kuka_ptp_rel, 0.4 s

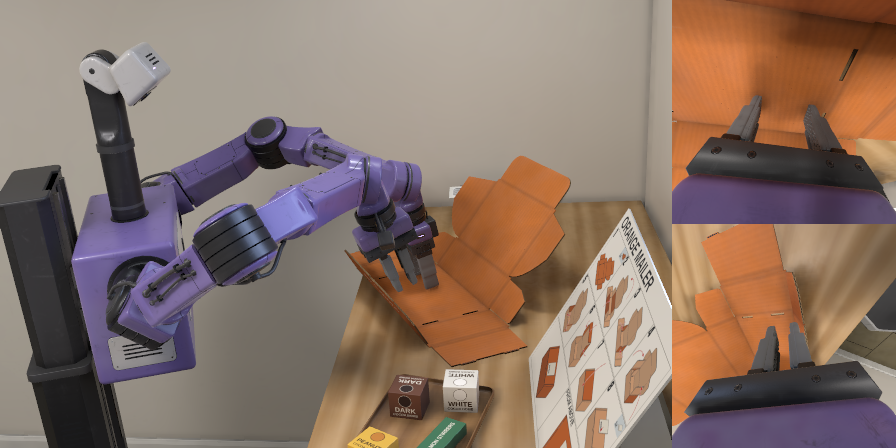R joints 141 45 55 110 -44 -84 -16, 506 -172 107, 29 6 -95, -95 -9 -30, 18. L joints 113 10 66 71 -45 -89 86, 594 17 17, 18 1 -98, -7 100 0, 60. Torso joints 568. Base. Camera 204 -1480 742, 14 92 -36, 98 -18 -10

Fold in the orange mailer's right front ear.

R: PTP_REL {A1 0.37, A2 12.23, A3 -1.20, A4 1.77, A5 12.49, A6 -5.29, A7 -7.78}
R: GRIP(0.1)
L: PTP_REL {A1 -0.02, A2 0.15, A3 0.00, A4 0.09, A5 -0.05, A6 0.07, A7 -0.07}
L: GRIP(61.1)
